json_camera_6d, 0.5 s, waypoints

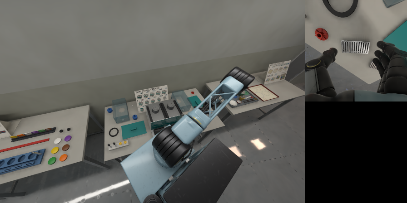R 546 183 1226, 0 62 78, 52 -67 53, 114, tips 0 -69 176, 30 68 179, 0 68 178, -30 68 179. Base. Camera 1157, 0 -63 -78
{"arm": {"position": [0.546, 0.183, 1.226], "rotation": [-0.854, -0.410, 0.321, 0.521, -0.668, 0.532], "gripper": 0.114, "thumb": [0.000, -0.069, 0.176], "index": [0.030, 0.068, 0.179], "middle": [0.000, 0.068, 0.178], "ring": [-0.030, 0.068, 0.179]}, "base": [0.000, 0.000, 0.000]}

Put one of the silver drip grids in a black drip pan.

{"arm": {"position": [0.546, 0.188, 1.235], "rotation": [-0.853, -0.408, 0.325, 0.521, -0.675, 0.522], "gripper": 0.131, "thumb": [0.000, -0.078, 0.176], "index": [0.030, 0.076, 0.179], "middle": [0.000, 0.076, 0.178], "ring": [-0.030, 0.076, 0.179]}, "base": [0.000, 0.000, 0.000]}
